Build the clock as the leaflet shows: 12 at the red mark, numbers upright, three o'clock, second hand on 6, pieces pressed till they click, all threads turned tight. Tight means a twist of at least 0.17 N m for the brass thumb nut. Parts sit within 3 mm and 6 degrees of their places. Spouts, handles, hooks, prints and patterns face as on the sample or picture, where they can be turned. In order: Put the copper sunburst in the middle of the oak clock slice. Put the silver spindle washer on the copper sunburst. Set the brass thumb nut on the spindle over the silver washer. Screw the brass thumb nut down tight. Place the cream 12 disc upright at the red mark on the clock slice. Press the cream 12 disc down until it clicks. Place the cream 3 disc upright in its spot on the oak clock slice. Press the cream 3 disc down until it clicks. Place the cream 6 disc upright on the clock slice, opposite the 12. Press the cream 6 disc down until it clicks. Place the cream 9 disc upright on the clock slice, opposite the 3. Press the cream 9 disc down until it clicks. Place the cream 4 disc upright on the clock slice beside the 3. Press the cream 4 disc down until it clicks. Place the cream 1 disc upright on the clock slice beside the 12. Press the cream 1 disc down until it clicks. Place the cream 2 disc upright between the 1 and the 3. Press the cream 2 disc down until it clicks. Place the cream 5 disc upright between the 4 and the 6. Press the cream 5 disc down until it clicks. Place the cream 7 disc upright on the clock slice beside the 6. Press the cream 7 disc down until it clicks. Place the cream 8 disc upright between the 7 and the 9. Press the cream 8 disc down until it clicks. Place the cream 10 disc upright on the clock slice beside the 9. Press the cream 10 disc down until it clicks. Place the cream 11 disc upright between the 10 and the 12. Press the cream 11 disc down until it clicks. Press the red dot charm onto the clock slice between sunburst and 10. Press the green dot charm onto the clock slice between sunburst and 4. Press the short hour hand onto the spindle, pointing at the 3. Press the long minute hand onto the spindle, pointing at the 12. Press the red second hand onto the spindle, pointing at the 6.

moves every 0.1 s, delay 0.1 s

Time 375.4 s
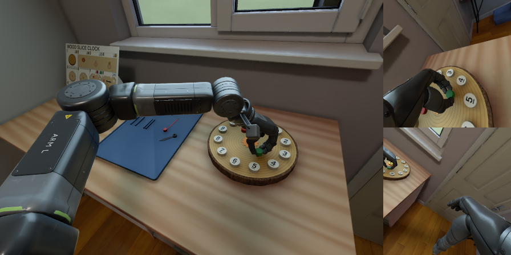C540 R605530228500600501547500589096t515488623i521606624m504606625r487607622l472604602e618542163 L538606338500600500402500478015t515469624i524439625m506440625r490458556l478458551e436551328 E529530

L498505500
L499505500
L499507499
L499508499
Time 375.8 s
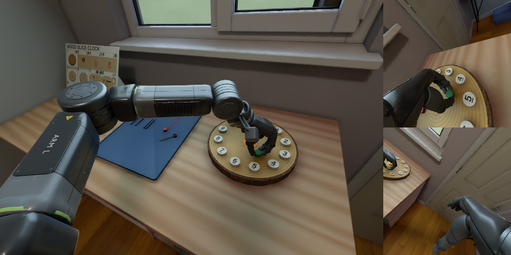C540 R605530228500600501547500589096t515488623i521606624m504606625r487607622l472604602e618542163 L537608338500600500402500478015t515469624i524439625m506440625r490458556l478458551e436553328 E529530

L499507500
L498508500i499509497
L498508500500500501500
hold
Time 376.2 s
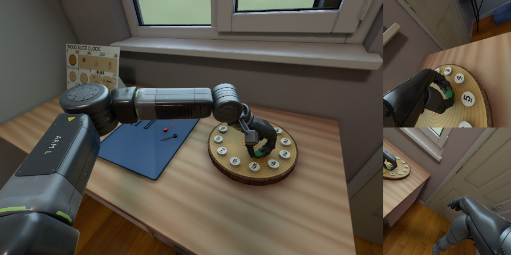C540 R606530228500600501547499589096t515488623i521606624m504606625r487607622l472604602e618543164 L538609338501600500402501479015t515470624i524440625m506441624r490458556l478458551e436554328 E529530

hold
L498504500
L498501500t501484495i499506498m500506497
L498500500t500495499i499502499m500502499
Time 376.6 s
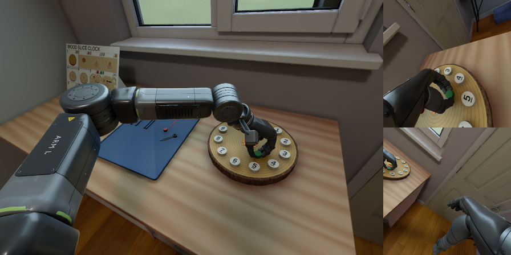C540 R606530228500600501547500588096t515488623i521606624m504606625r487607622l472604602e618543164 L538609338500600500402500478015t515470624i524439625m506441624r490458556l478458551e436553328 E529530

L498500499t500501500i500499500m500499500
L499499499t500501500i500499500m500499500
Lt500502500i500498500m500499500
Lt500502500i500498500m500498500
L498499500t500505500i500494500m500493500r500501501l500501501
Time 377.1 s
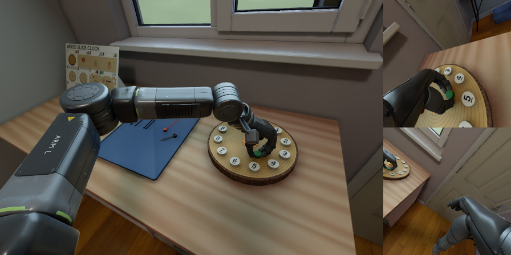C540 R605530228500600501547500589096t515488623i521606624m504606625r487607622l472604602e618542163 L537609338500600500402500478019t515472625i524437625m506438625r490458556l478458551e436553328 E529530

Lm500491500r500503503l500500503
Lt500503500m500494500r500502506l500501504
Li499498501l501503504
L499498499i499499500m500500501l501502505
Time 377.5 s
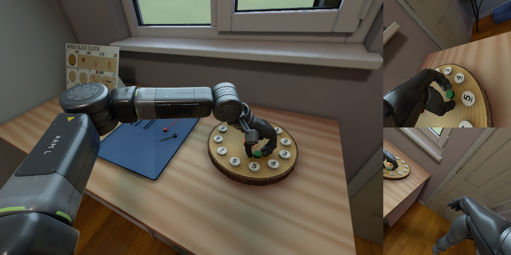C540 R605530228500600501547500589096t515488623i521606624m504606625r487607622l472604602e618542163 L537609338500600500402500478030t515476624i524432625m506430625r490460560l478459554e436553328 E529530

L499497499t500499500r500500502
L499493500r500500502
L499488500r500500502l500500502
L499482500r500500502
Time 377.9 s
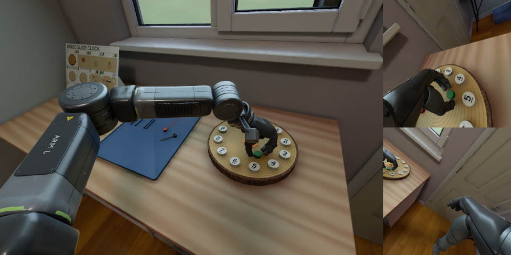C540 R605530228500600501547500589096t515488623i521606624m504606625r487607622l472604602e618542163 L537607338500600500402500478030t515476624i523431625m506430626r490460564l479461559e436552328 E529530

L499478500r500500502e501488499
L499477500e501488499
L499480499e501491499
L499485499e500493499
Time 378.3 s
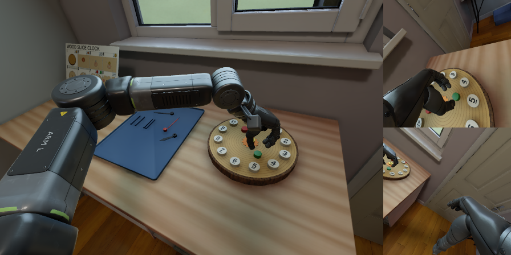C540 R605530228500600501547500589096t515488623i521606624m504606625r487607622l472604602e618542163 L537599338500600500402500478030t515475624i523431625m506430626r490460565l479461560e436549327 E529530

L499490500
hold
hold
hold
Lt499501500i500498501m500501499
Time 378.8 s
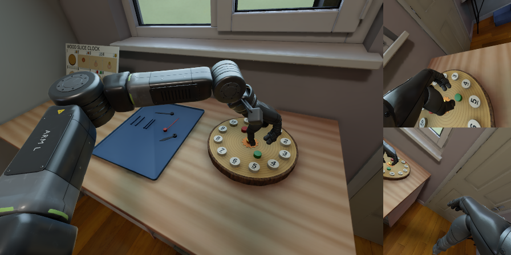C540 R605530228500600501547500589096t515488623i521606624m504606625r487607622l472604602e618542163 L537596338500600500402500478030t515476624i523431625m506430626r490460566l479461560e436547327 E529530

Lt499509501i499489502m499509494
Lt499522502i496476502m499522477
Lt500531500i496469499m500523462
Lt501528497i494475496m500514462
Li495487496m501503475
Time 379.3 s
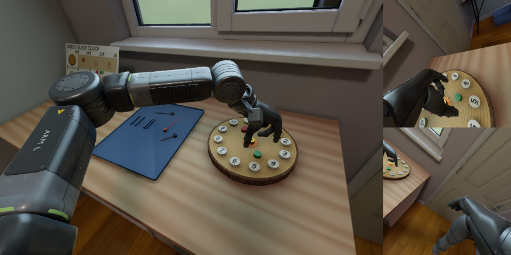C540 R605530228500600501547500589096t515488623i521606624m504606625r487607622l472604602e618542163 L537596338500600500402500479057t515500626i520403627m505454595r490460566l479461560e436547327 E529530

Lm501502489
Lm501501494
Lm500501496
hold
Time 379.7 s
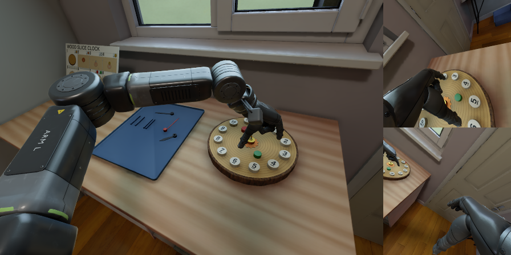C540 R605530228500600501547500589096t515488623i521606624m504606625r487607622l472604602e618542163 L537596338500600500402500478072t515512623i515395624m506456575r490460566l479461560e436547327 E529530

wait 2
L498498500t500495501i500504501
L497497500500501500500t500489501i500513502
L493495502500503500500t500485501i500518496
L488495505500506499500t500487497i500515493
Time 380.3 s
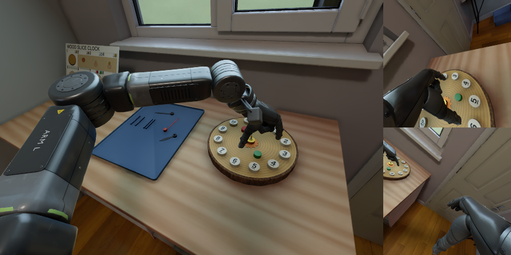C540 R605530228500600501547500589096t515488623i521606624m504606625r487607622l472604602e618542163 L537596338500600500402500479064t515507624i515400625m506456574r490460566l479461560e435547327 E529530

L482496509500509499500t500489491i500512486
L477496512500512500500t500487483i500511487
L471496515500515500500i501511491
L465498517500519500500t500490490i501510496
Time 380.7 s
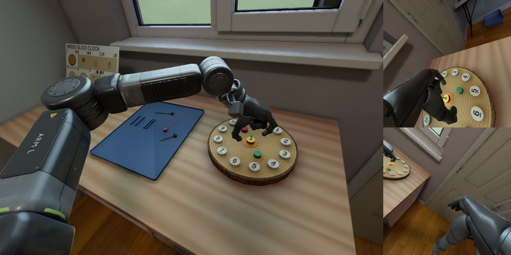C540 R605530228500600501547500589096t515488623i521606624m504606625r487607622l472604602e618542163 L529594342500600500400500493033t516487613i516423610m506456574r490460566l479461560e428550326 E529530

L460499520500522500500t501489497e480510496
L457500522500523500500t502490499i501506500e485509497
L455502524500524500500t500500499i500501499e488509497
L455504523500525500500t500499499i501504498m500500498r500500499l500500498e495509499
